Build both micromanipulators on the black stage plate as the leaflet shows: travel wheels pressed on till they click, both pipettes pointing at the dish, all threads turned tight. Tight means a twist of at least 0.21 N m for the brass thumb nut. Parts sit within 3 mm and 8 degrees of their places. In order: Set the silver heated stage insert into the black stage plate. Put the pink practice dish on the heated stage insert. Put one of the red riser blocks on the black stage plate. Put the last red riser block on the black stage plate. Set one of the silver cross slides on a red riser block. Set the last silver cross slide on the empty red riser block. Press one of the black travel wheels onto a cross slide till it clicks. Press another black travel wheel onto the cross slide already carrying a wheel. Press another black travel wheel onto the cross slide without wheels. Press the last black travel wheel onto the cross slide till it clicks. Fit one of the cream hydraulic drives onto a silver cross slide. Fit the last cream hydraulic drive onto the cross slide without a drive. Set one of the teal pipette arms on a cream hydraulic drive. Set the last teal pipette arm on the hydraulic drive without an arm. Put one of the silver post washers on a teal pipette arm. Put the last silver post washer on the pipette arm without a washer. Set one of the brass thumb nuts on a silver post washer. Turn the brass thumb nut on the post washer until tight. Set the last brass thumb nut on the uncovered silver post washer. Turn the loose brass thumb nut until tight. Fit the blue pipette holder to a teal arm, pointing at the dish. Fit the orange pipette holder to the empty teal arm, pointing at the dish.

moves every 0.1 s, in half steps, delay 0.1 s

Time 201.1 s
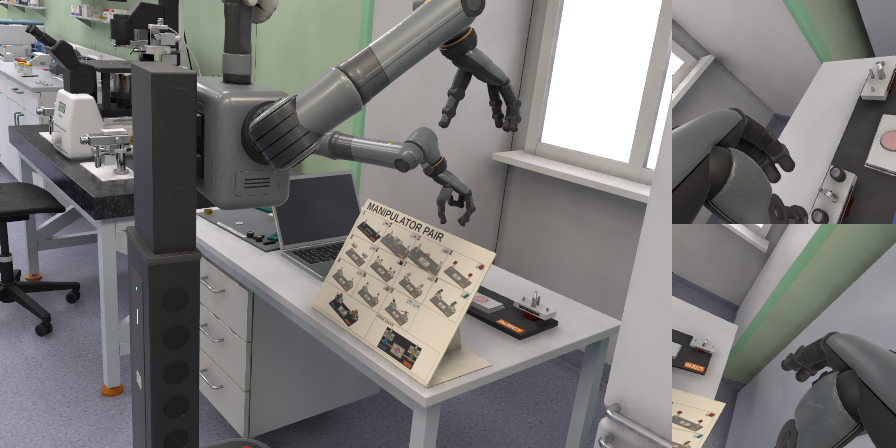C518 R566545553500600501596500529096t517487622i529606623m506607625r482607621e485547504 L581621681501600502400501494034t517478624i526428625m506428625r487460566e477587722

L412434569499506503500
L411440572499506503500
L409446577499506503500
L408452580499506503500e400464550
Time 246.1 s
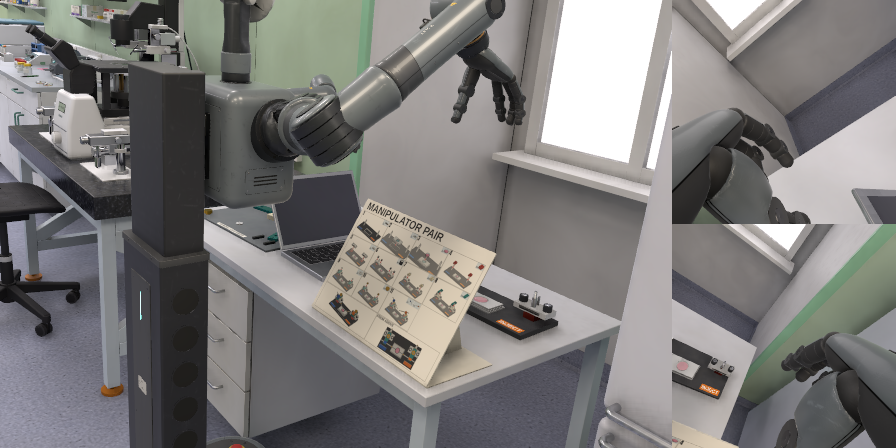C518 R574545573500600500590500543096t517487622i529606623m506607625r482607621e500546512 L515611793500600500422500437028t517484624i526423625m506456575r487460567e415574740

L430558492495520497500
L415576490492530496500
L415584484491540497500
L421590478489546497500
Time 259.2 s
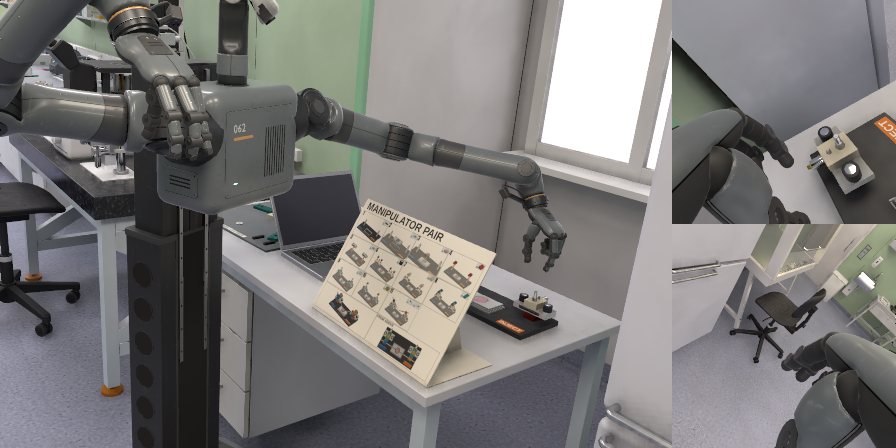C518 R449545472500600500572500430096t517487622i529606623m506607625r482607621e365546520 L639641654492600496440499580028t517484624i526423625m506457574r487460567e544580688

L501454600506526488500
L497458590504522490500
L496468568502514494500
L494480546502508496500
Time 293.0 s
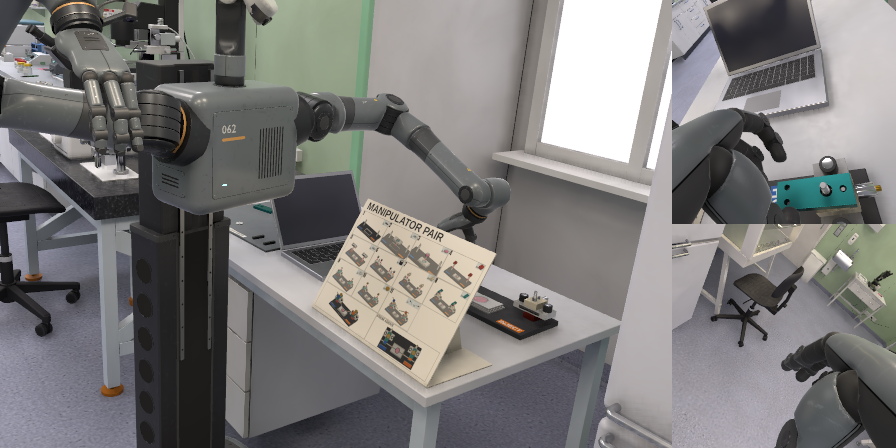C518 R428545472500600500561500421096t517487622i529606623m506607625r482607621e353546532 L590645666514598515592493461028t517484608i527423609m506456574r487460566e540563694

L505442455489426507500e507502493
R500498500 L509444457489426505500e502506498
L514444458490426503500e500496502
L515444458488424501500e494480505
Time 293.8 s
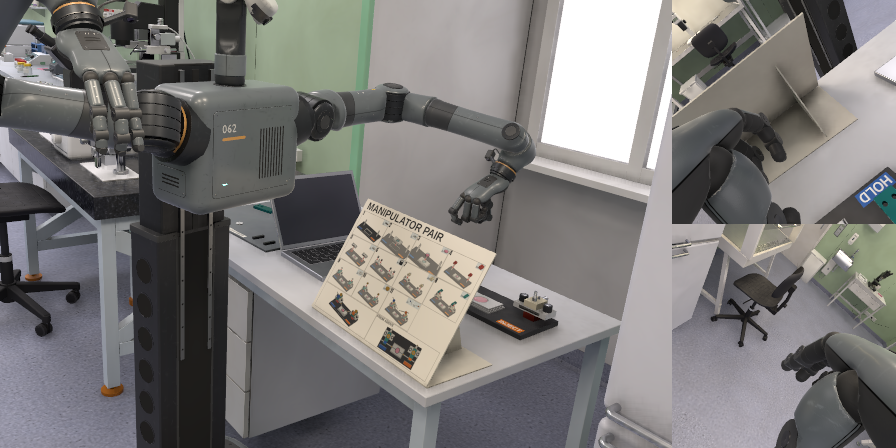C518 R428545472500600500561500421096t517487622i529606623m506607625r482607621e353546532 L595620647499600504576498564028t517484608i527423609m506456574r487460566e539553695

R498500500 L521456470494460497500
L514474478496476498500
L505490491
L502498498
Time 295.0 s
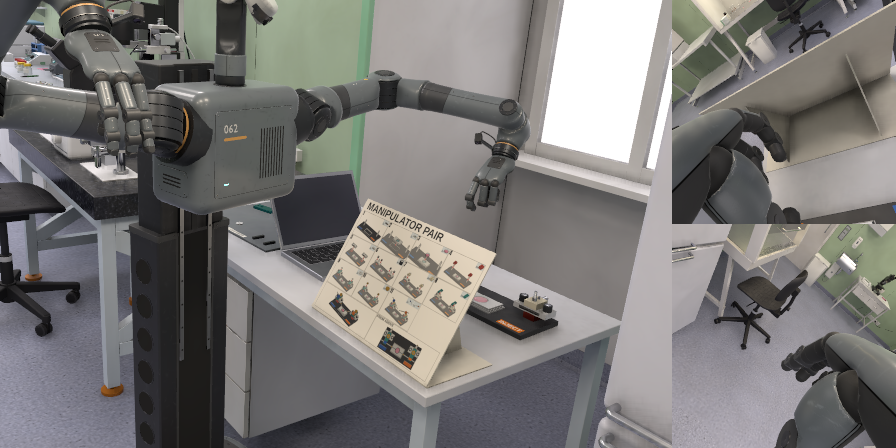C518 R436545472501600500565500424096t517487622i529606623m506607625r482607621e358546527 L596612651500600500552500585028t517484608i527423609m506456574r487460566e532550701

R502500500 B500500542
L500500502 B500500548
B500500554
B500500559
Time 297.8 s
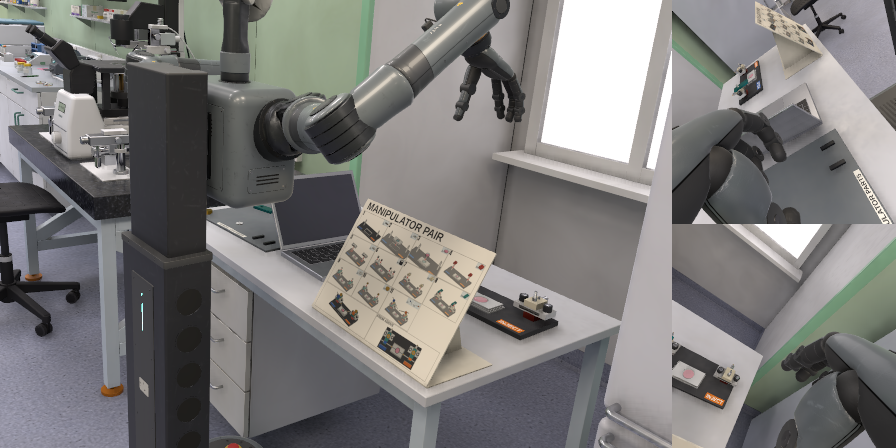C518 R577545585500600500586500551096t517487622i529606623m506607625r482607621e509546517 L428612774500600500425500566028t517484608i527423609m506456574r487460566e368551720

L502500500500502500500 B500500517
R502500498 L502500500 B500500510
hold
hold
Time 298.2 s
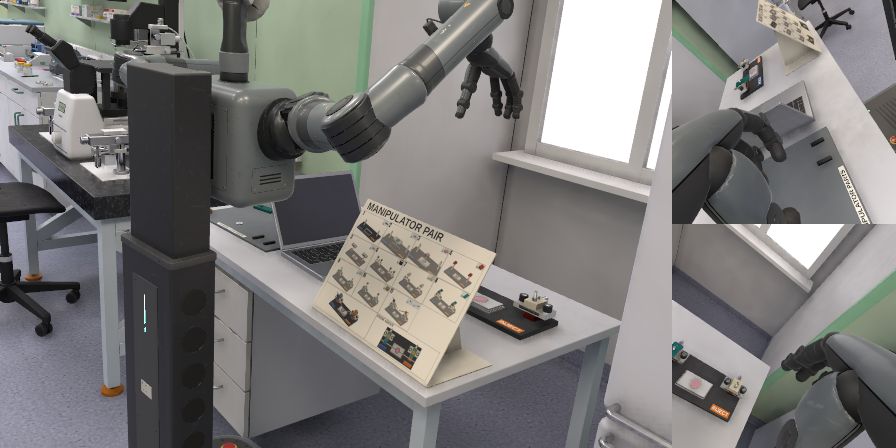C518 R578545590500600500584500554096t517487622i529606623m506607625r482607621e512546520 L423612774500600500423500564028t517484608i527423609m506456574r487460566e364551717

R500500498 L502500498
hold
hold
hold
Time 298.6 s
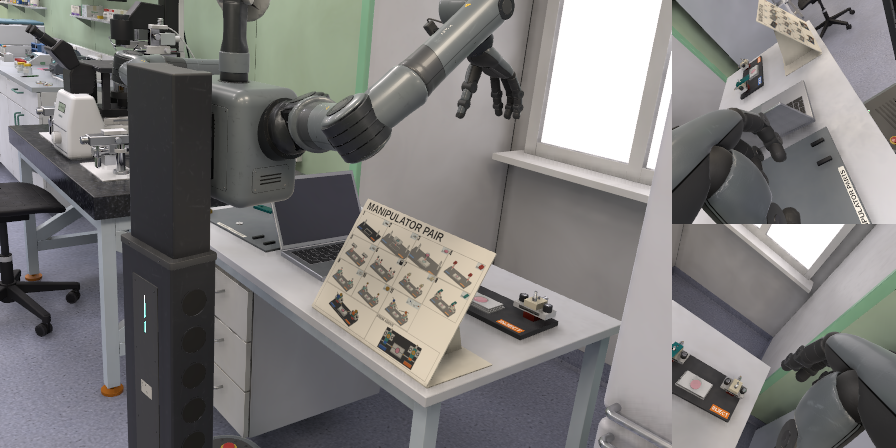C518 R578545590500600500584500554096t517487622i529606623m506607625r482607621e512546520 L423612774500600500423500564028t517484608i527423609m506456574r487460566e364551717

L506488499500498500500
L516478497
L536484499500496500500
L556496503502496500500e520504520
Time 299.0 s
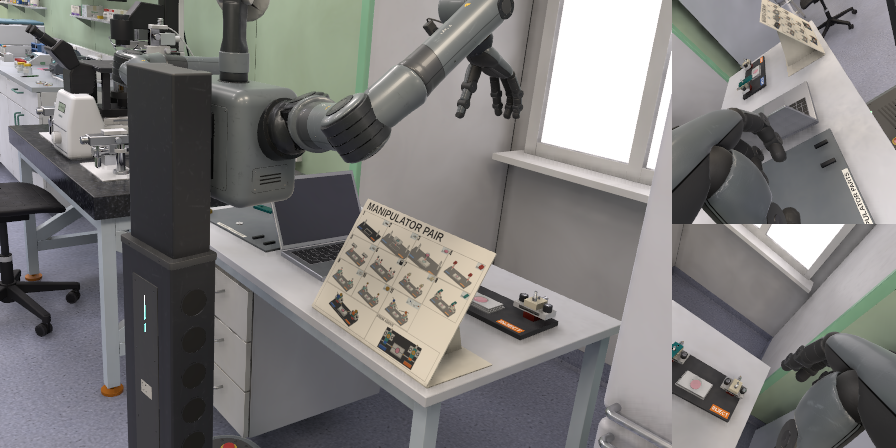C518 R578545590500600500584500554096t517487622i529606623m506607625r482607621e512546520 L427609773500600500422501562028t517484608i527423609m506456574r487460566e366549718

L569504507502496500500e517544523
L588518513504482497500e517566525
L604534520507462495500
L605548528511448492500
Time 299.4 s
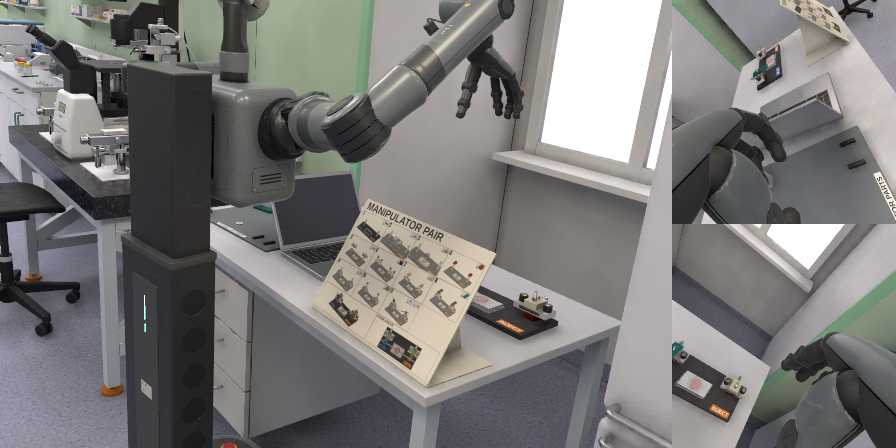C518 R578545590500600500584500554096t517487622i529606623m506607625r482607621e512546520 L446613776501600502414500550028t517484608i527423609m506456574r487460566e370560723

L599558537513438491500
L580566551515432493500
L558572564517428495500
L529572576520428496500
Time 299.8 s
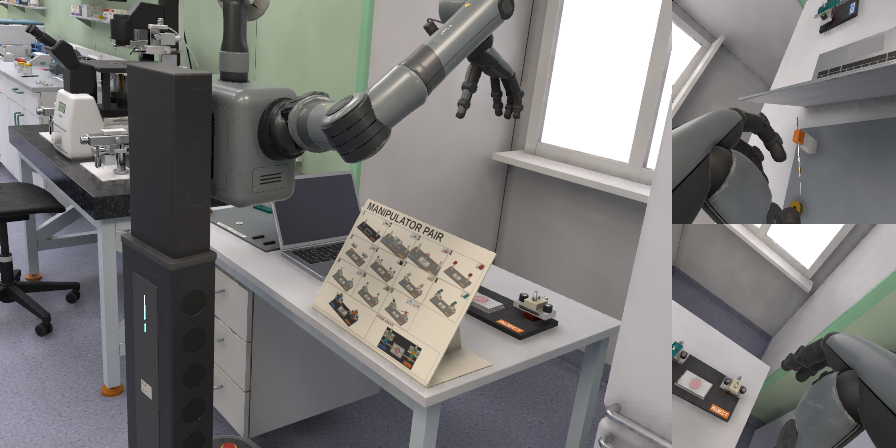C518 R578545590500600500584500554096t517487622i529606623m506607625r482607621e511546520 L465628789501599514400501497028t517484608i527423609m506456574r487460566e374567726

L506568580520430498500
L486564582520428498500
L470562584520428500500
L455566582519430504500
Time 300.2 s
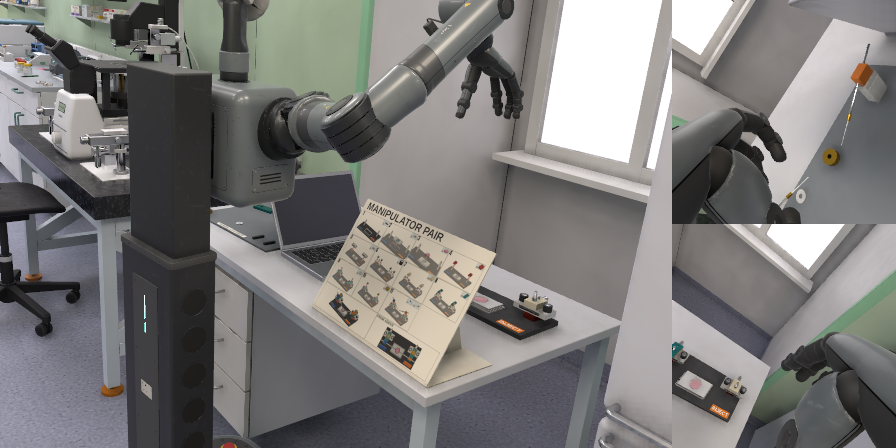C518 R578545590500600501584500554096t517487622i529606623m506607625r482607621e512546520 L461642807490597524415504448028t517484608i527423609m506456574r487460566e377576727

L447570582518432507500
L445578572514438507500
L450586559512446508500
L464578536510462508500
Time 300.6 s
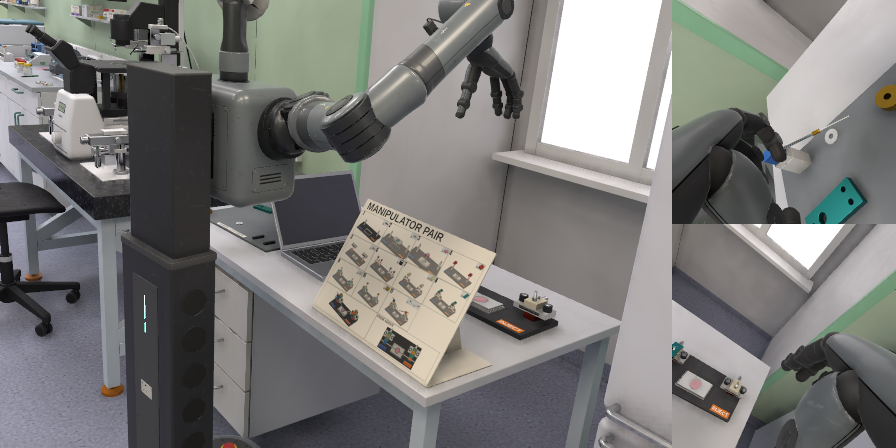C518 R578545590500600500584500554096t517487622i529606623m506607625r482607621e512546520 L451658821476594524443506418028t517484608i527423609m506456574r487460566e387593725

L479562516507476507500
L487536505505486503500
L492516500
hold
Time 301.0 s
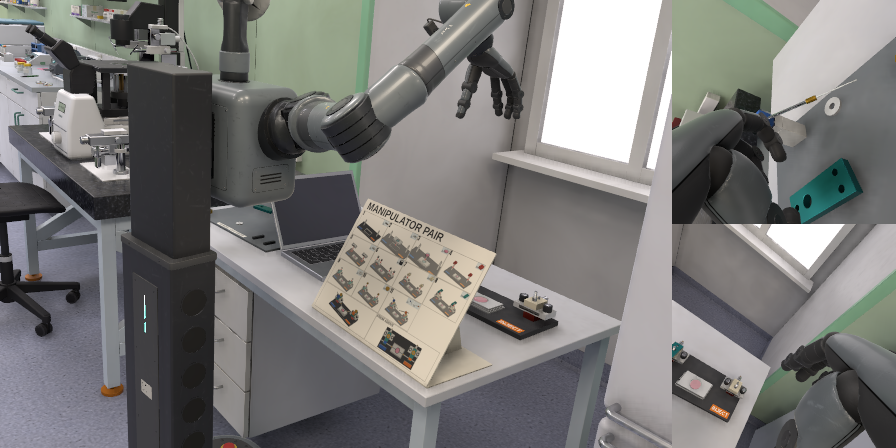C518 R578545590500600500584500554096t517487622i529606623m506607625r482607621e512546520 L450664822472593524450507414028t517484608i527423609m506456574r487460566e393599724

hold
hold
hold
L496500501
hold
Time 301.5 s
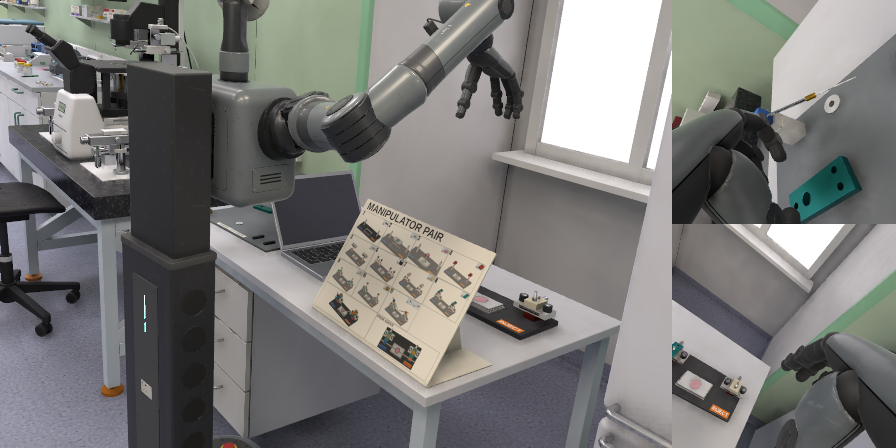C518 R578545590500600500584500554096t517487622i529606623m506607625r482607621e512546520 L449665822472593524450507414028t517484608i527423609m506456574r487460566e393599724

L496500501
hold
hold
hold
L502514498
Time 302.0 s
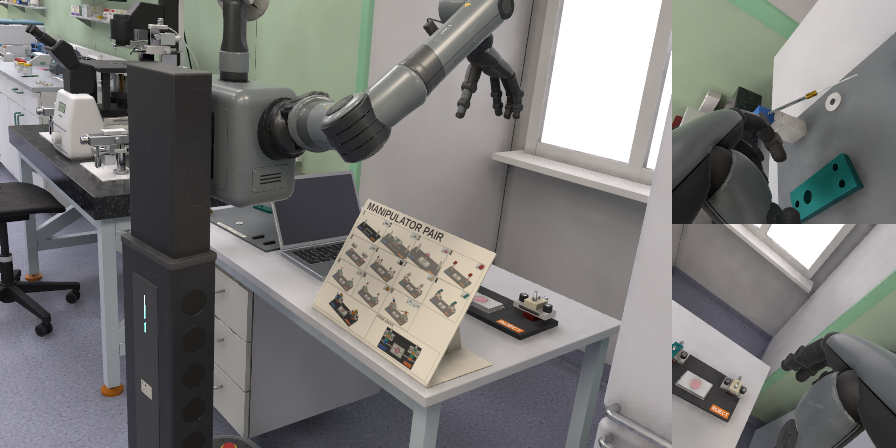C518 R578545590500600500584500554096t517487622i529606623m506607625r482607621e512546520 L449665823472593524450507414028t517484608i527423609m506456574r487460566e393599724

L501528496500502502500
L501536496
L502534500t501497500i500503500
L500528500t500492500i499508500
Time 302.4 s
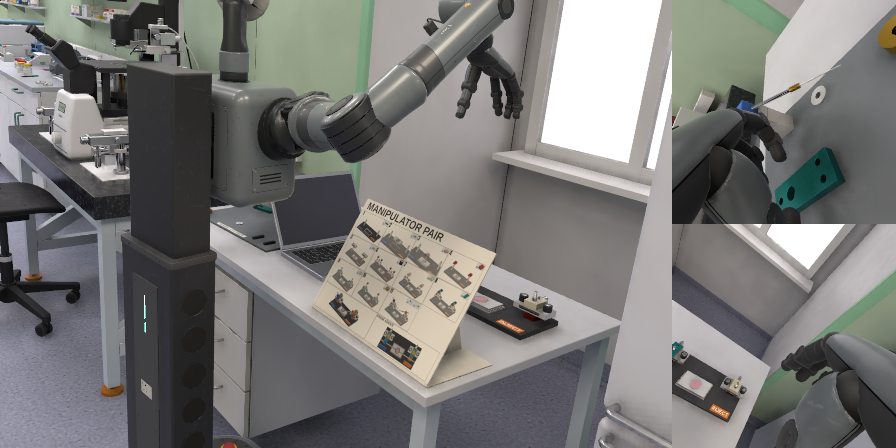C518 R578545590500600500584500554096t517487622i529606623m506607625r482607621e512546520 L449672822471593524449507414025t517482608i527425609m506456574r487460566e395602723

L500520500t500488500i499512500
Lt500498499i500502499
Lt501492497i499507496m500500498r500499498
L500502498t502484494i499514492m500500497r500500497
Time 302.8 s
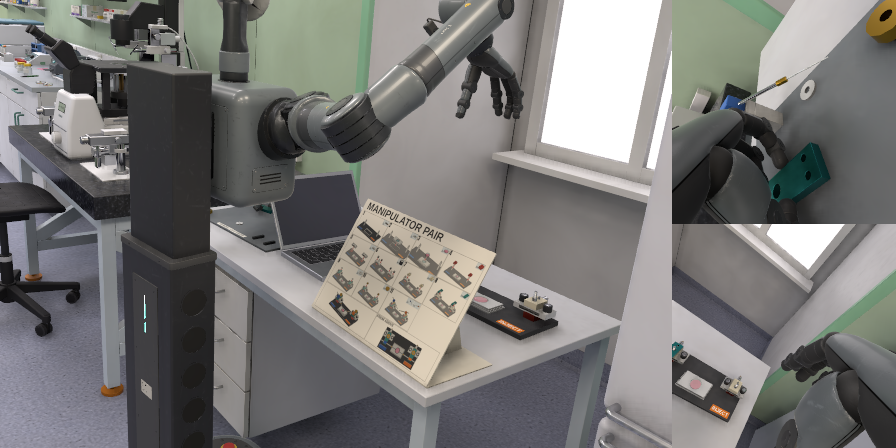C518 R578545590500600500584500554096t517487622i529606623m506607625r482607621e512546520 L449674822471593524449507414015t517476607i526432608m506456574r487460566e397603723

Lt503478492i499519490m500500497r500500497
L500502500m500500497r500500497
Lt503477490i498522488m500500497r500500497
L500500500m500500497r500500497
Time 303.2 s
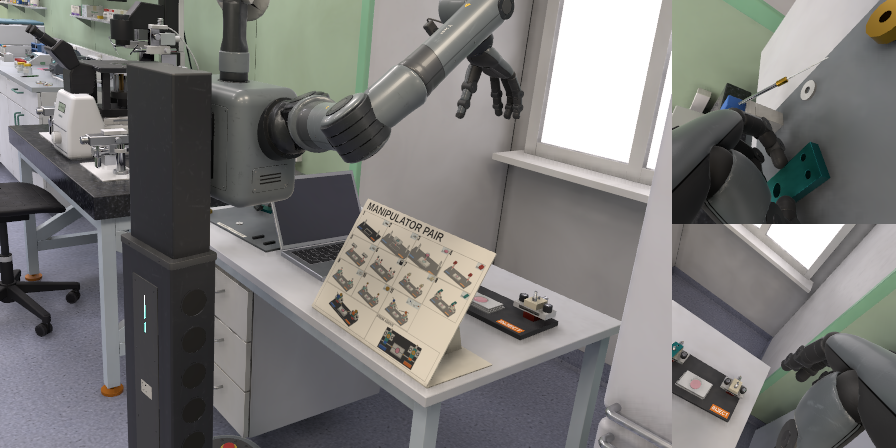C518 R578545590500600501584500554096t517487622i529606623m506607625r482607621e512546520 L449674822471593524449507414014t517474608i526432608m506456569r487460561e397603723

L504486499498502498500i498522488m500500497r500500497
L509466496495504495500t503479490i498521489m500500497
L531440492492510489500t503483492i499516492m500500497r500499497
L553426488485518485500t502488495i499512495m500500497
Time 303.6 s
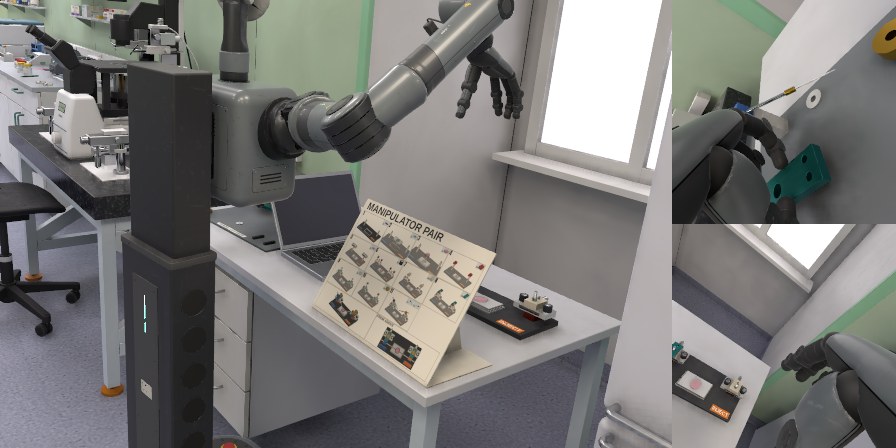C518 R578545590500600500584500554096t517487622i529606623m506607625r482607621e512546520 L452667821476595522446506416013t516474608i526432609m506456566r487459558e393600724

L573418496478524480500t502490495i499511495m500500497
L582418510473526477500t502488495i499512495m500499498r500499499
L581422527473524479500t503486495i499513494r500498499
L572430535478522482500t503485494i499514493
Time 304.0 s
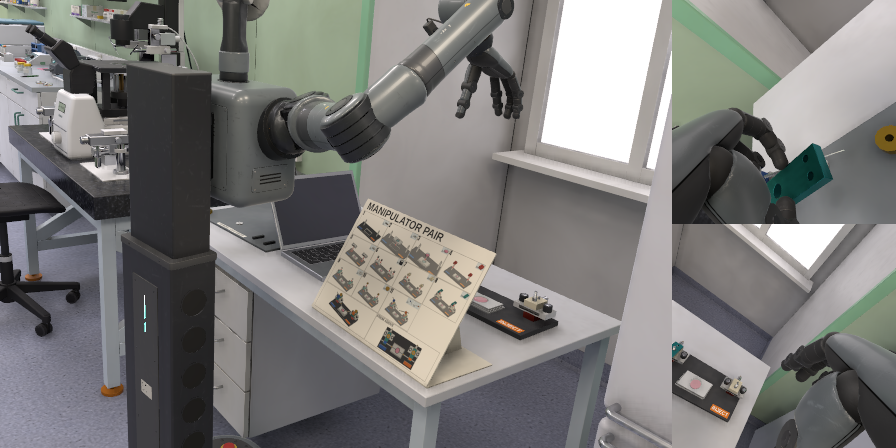C518 R578545590500600500584500554096t517487622i529606623m506607625r482607621e512546520 L469651822493599508433501426014t516474608i526433609m506455563r486458556e400591731

L554448528485516487500t503484493i499516492
L532466518490508492500t503483493
L514482509495504497500t503482492i499517492
Lt503484493i499515493
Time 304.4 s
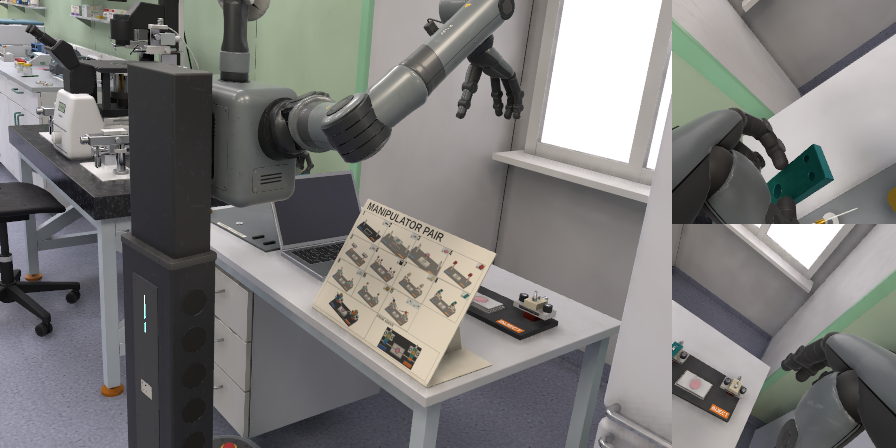C518 R578545590500600500584500554096t517487622i529606623m506607625r482607621e511546520 L477643826500600499427500432014t516474608i526433609m506455563r486457556e413586735

Lt502489496i499511496
Lt502492497i499508497
Lt502493497
Li499507497 B500500496
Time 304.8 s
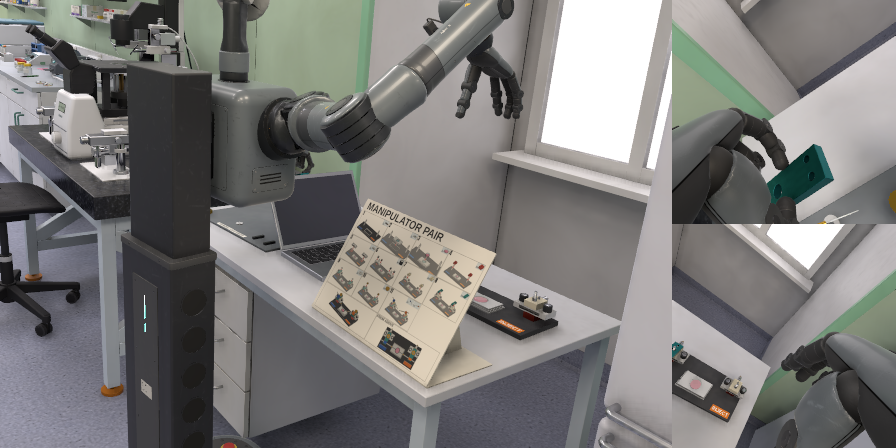C518 R578545590500600500584500554096t517487622i529606623m506607625r482607621e512546520 L477643826500600500427500432014t517474608i526433609m506455563r486457556e413586735

B500500489
B500500478
Re504504501 L504498499 B500500469
R501500496 B500500461
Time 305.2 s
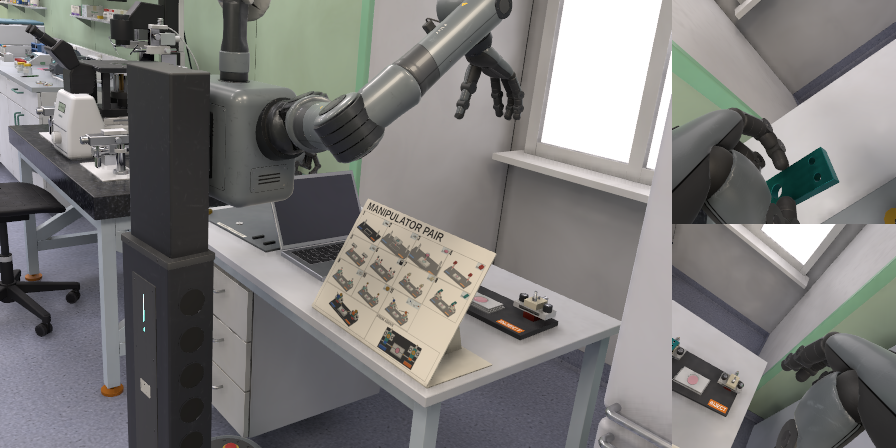C518 R576545580500600500588500548096t517487622i529606623m506607625r482607621e507546516 L492643823500600500422500437014t517474608i526433609m506455563r486457556e420586736

B500500454
R499500496 L501498498 B500500448
B500500441
L500500500t502492497i500508496 B500500436
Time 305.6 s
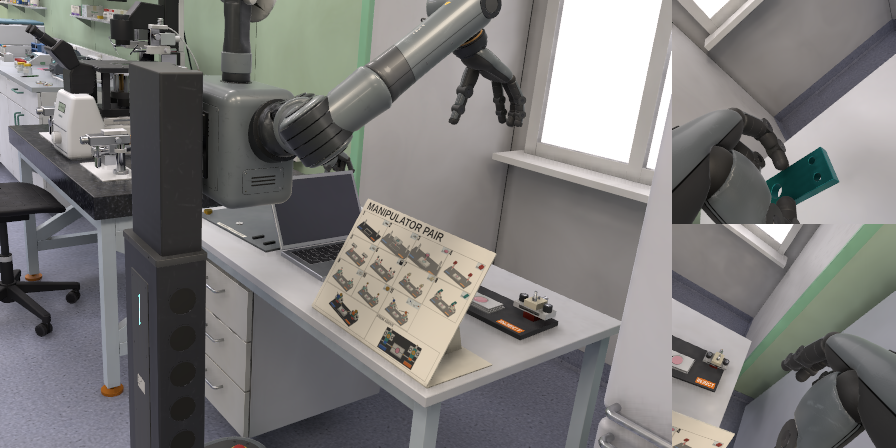C518 R569545558500600500594500533096t517487622i529606623m506607625r482607621e491546507 L526643812500600500413500451014t517474608i526433609m506455563r486457556e439586738

L502500499t502491497i499509496 B500500430
Lt502489496i499511495 B500500426
Lt502488495i499512494 B500500422
R499500498 Lt502486495i499513494 B500500419
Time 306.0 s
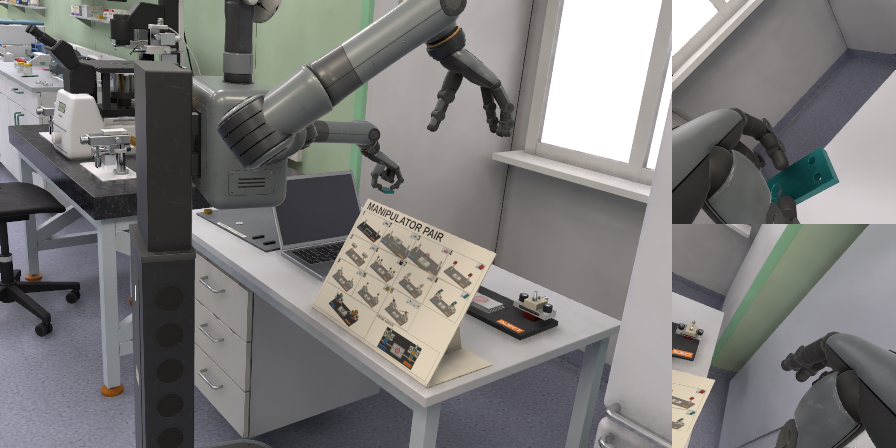C518 R556545534500600500599500514096t517487622i529606623m506607625r482607621e467546498 L563643791500600500405500468014t517474608i526433609m506455563r486457556e466586734

L500498500t503486494i499514493 B500500417
B500500416
R499500499 B500500416
B500500417
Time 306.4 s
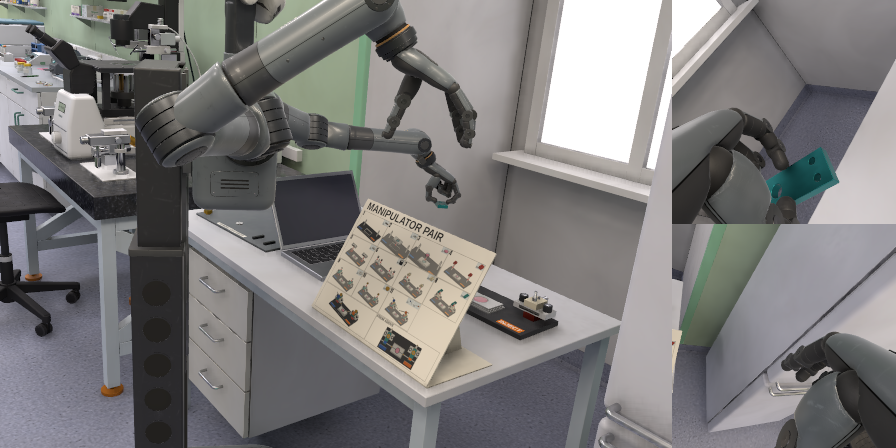C518 R533545507500600500599500489096t517487622i529606623m506607625r482607621e438546494 L604643755500600500400500493014t517474608i526433609m506455563r486457556e496586724

B500500420
B500500422
B500500426
B500500430
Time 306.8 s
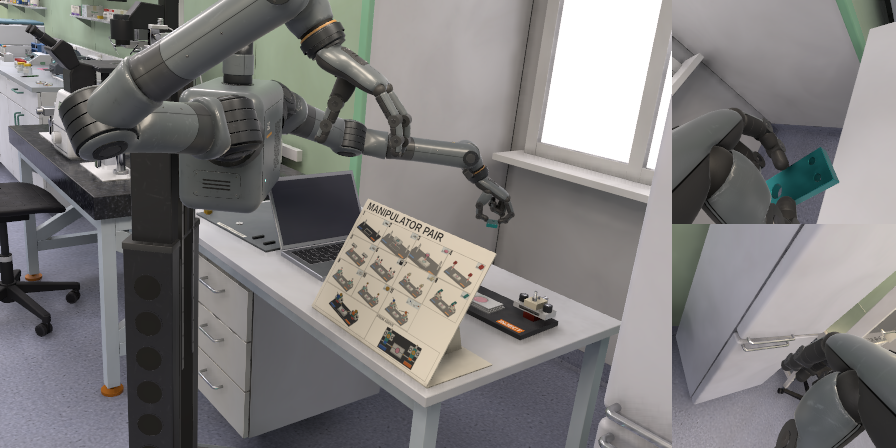C518 R505545488500600500594500466096t517487622i529606623m506607625r482607621e410546498 L632643712500600500401500516014t517474608i526433609m506455563r486457556e520586707

B500500436
B500500442
B500500449
R501498503 L499500504 B500500457
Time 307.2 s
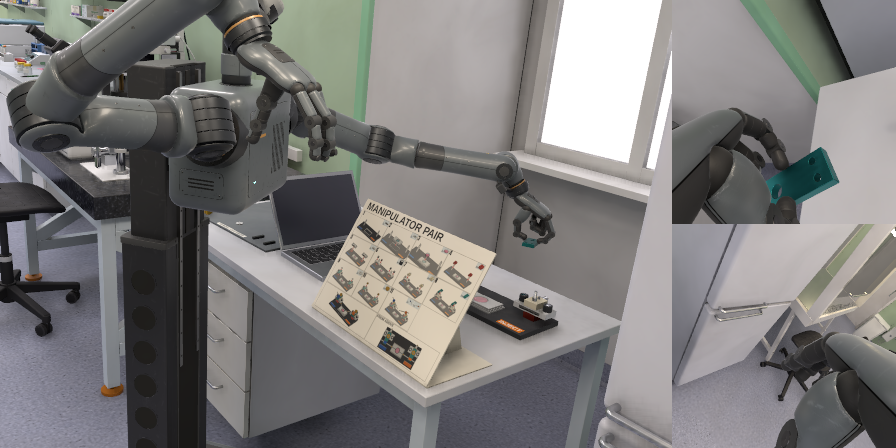C518 R482545478500600500587500450096t517487622i529606623m506607625r482607621e390546505 L647643676500600500406500534014t517474608i526433609m506455563r486457556e536586691

B500500464
B500500472
R502500500 L500498502 B500500480
B500500489
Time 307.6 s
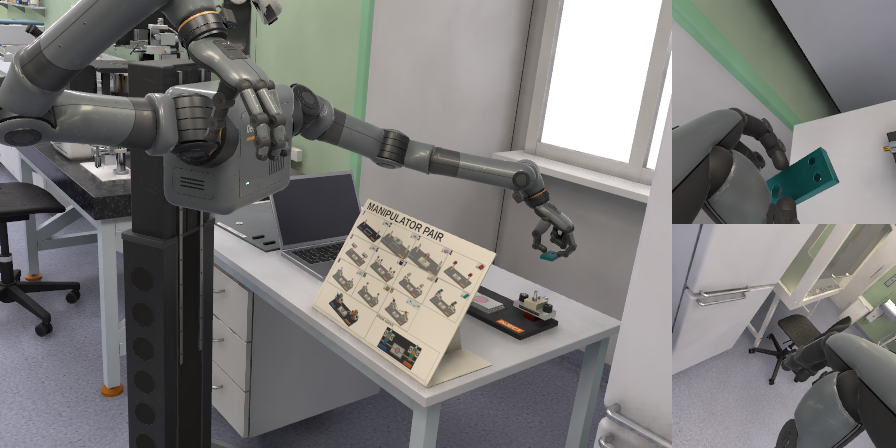C518 R470545475500600500582500442096t517487622i529606623m506607625r482607621e381546510 L652643657500600500409500542014t517474608i526433609m506455563r486457556e543586682

R502500502 L499500504
R502500502
hold
hold
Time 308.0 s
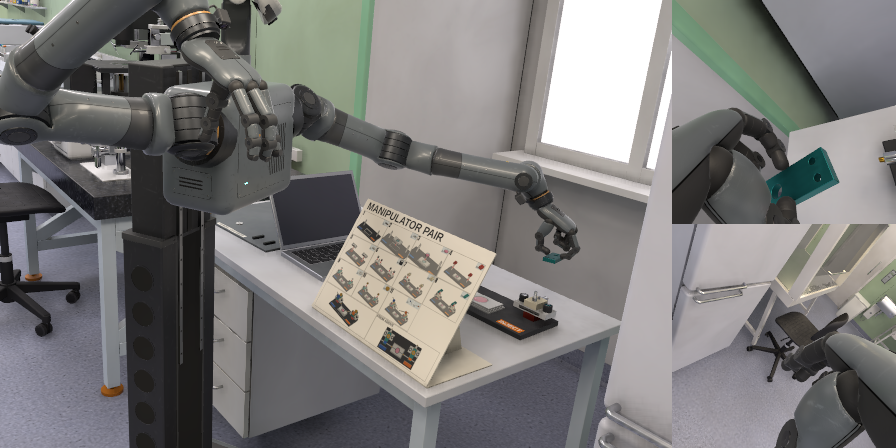C518 R470545475500600500581500442096t517487622i529606623m506607625r482607621e380546510 L652643657500600500410500543014t517474608i526433609m506455563r486457556e543586682

hold
L490494490502502498500
L478490477505504495500
L459492458512508490500
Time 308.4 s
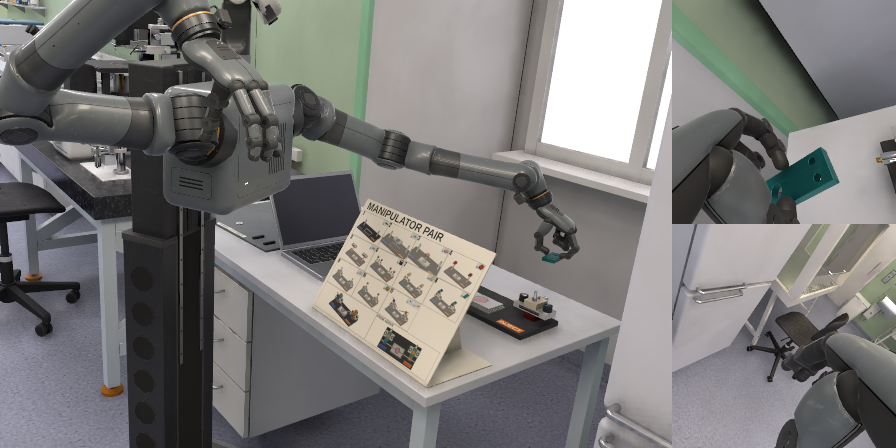C518 R470545475500600500582500442096t517487622i529606623m506607625r482607621e380546510 L650642654501600502410501544014t517474608i526433609m506455563r486457556e541587685

L443500434517516487500
L434510416522522482500
L436518408524524478500
L446530408522524480500
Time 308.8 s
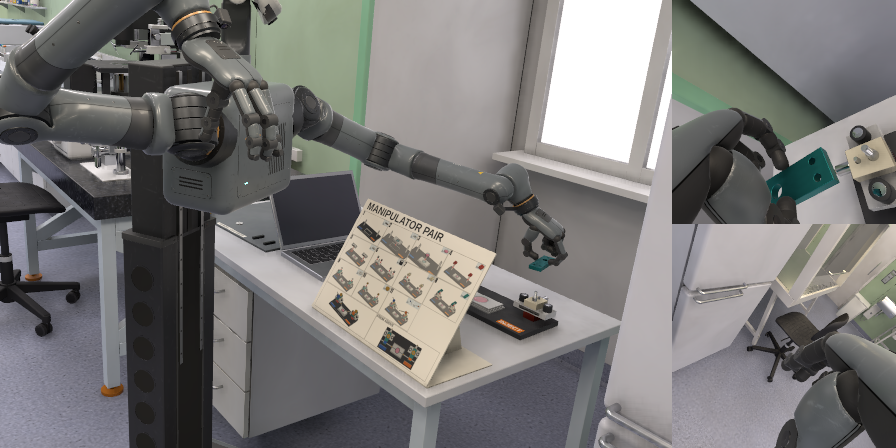C518 R470545475500600500582500442096t517487622i529606623m506607625r482607621e380546510 L636644636519597518419505558014t517474608i526433609m506455563r486457556e534592693

L461536417517520483500
L478536443511514486500
L490532468505508493500
L496518487
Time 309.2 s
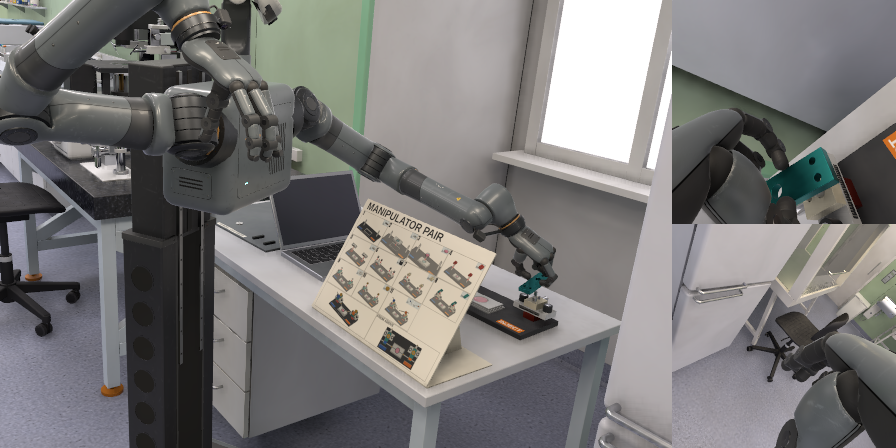C518 R470545475500600500582500442096t517487622i529606623m506607625r482607621e380546510 L632651625528593523425506566014t517474608i526433609m506455563r486457556e533598689

hold
L500500500500500498500
hold
hold
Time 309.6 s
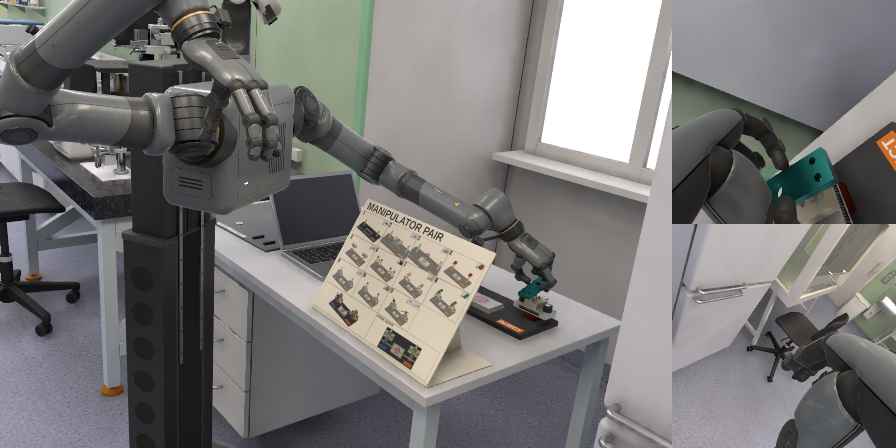C518 R470545475500600500582500442096t517487622i529606623m506607625r482607621e380546510 L632651625529593523425507566014t517474608i526433609m506455563r486457556e533599688

hold
hold
L500498500
L500498498
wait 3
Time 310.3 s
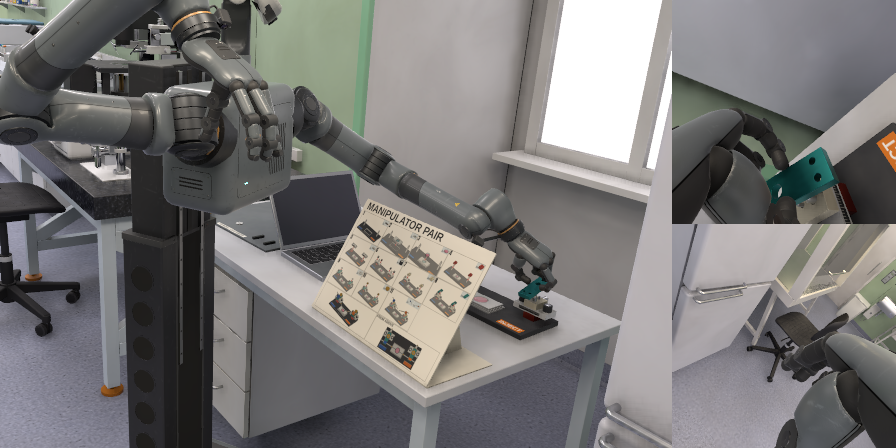C518 R470545475500600500582500442096t517487622i529606623m506607625r482607621e380546510 L632651625529593523425507566014t517474608i526433609m506455563r486457556e533599688

L500498502492500513500
L499498504483502523500
L501496504481504527500
L500498502481504525500
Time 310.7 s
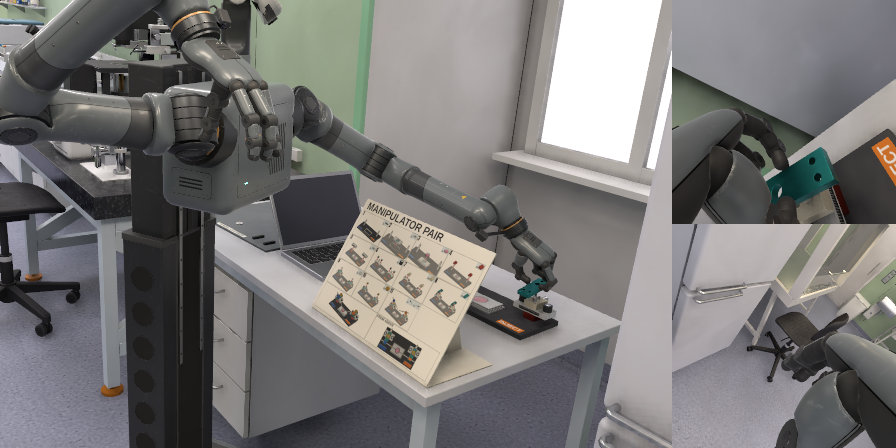C518 R470545475500600500582500442096t517487622i529606623m506607625r482607621e380546510 L632651625514598512426502567014t517474608i526433609m506455563r486457556e535595688

L500496502487502516500
hold
hold
hold
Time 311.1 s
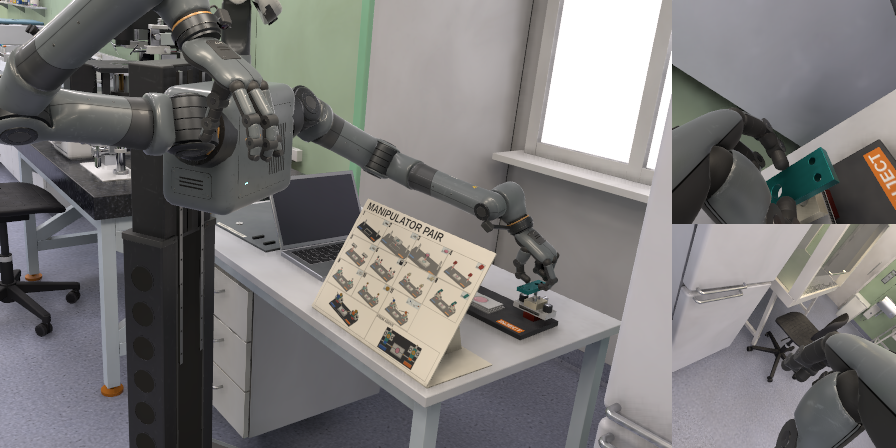C518 R470545475500600500582500442096t517487622i529606623m506607625r482607621e380546510 L631651625510599508426502567014t517474608i526433609m506455563r486457556e536594688

L500502500502500502500
L500506498
L500514498
L500520500
L500522502
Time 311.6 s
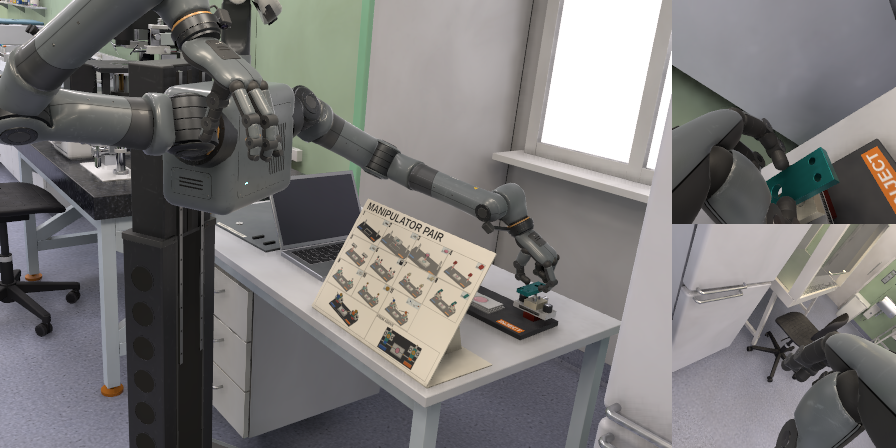C518 R470545475500600500582500442096t517487622i529606623m506607625r482607621e380546510 L631653625508599509426500567014t517474608i526433609m506455563r486457556e536595687

L500520502
L498518500
L500516500
L500510500
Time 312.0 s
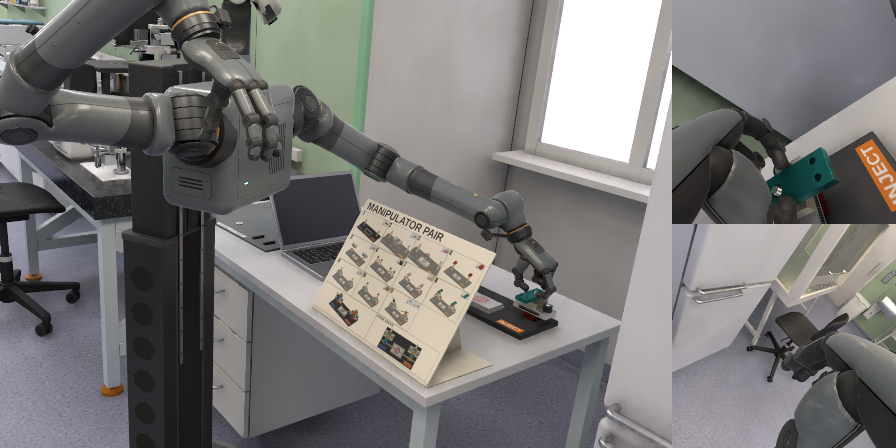C518 R470545475500600500582500442096t517487622i529606623m506607625r482607621e380546510 L631658625508599509426500567014t517474608i526433609m506455563r486457556e536596686

L500508500t502489496i499510495
Lt501496499i500504499
L500502500t500501500i500499500
L500500500t500502500
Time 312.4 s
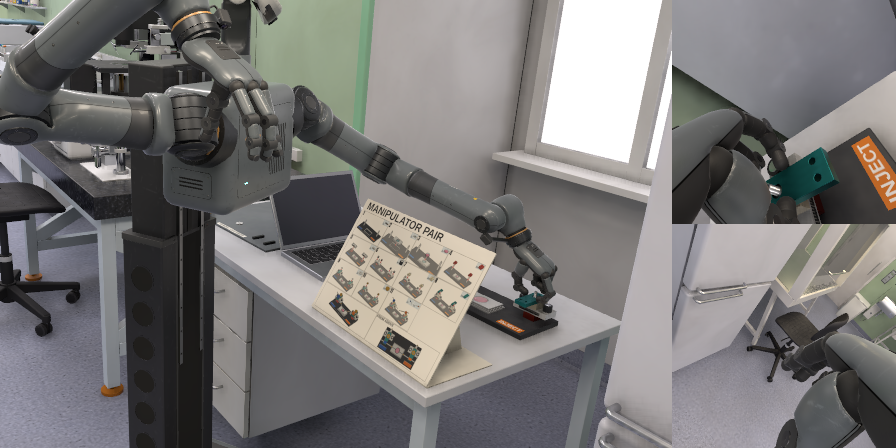C518 R470545475500600500582500442096t517487622i529606623m506607625r482607621e380546510 L631659625509599509426500567014t517475608i526433609m506455563r486457556e536597685

Lt500503500i500497500
Lt500505500i500495500m500501503r500501503
Lt500505500i500495500m500501507r500501505
Lm500502507r500501505
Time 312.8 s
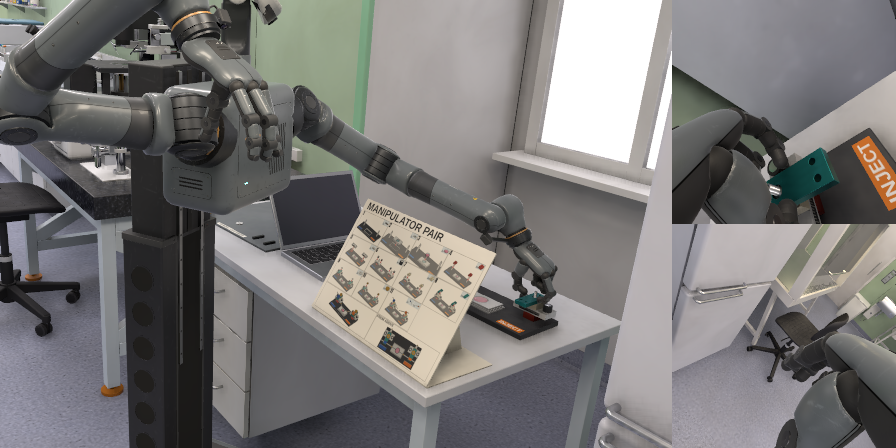C518 R470545475500600500582500442096t517487622i529606623m506607625r482607621e380546510 L631659625509599509426500567020t517479608i526429609m506456565r487458558e536597685

L500496502m500500506r500501505
L498478502500498500500m500499505r500501505
L495454505t501499500i500501500m500499504r500501505
L484424521500496500500t501497499i500503499m500500502r500501503e493464546
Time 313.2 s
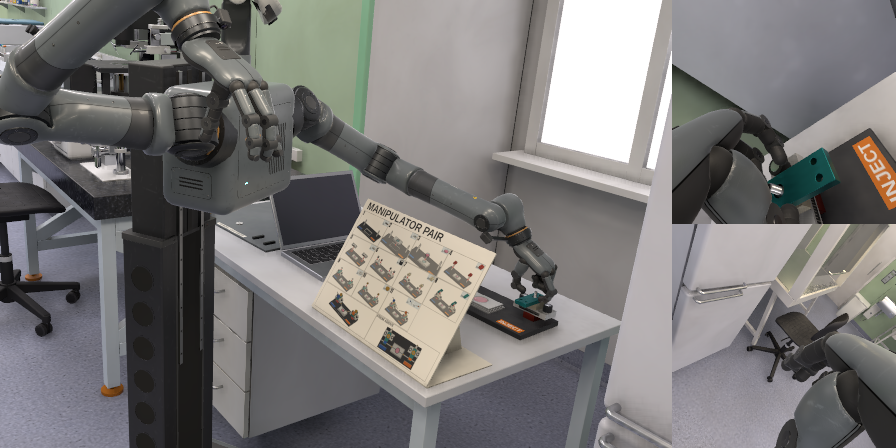C518 R470545475500600500582500442096t517487622i529606623m506607625r482607621e380546510 L631656625509599509425501567023t517481608i526427609m506456573r487459564e535595687

L468404541500492502500i500502500m500500501
L454400562500490502500t500497499i500503499
L443408577500490502500t499500500i500500501
L437420588499488504500t500501500i500499500
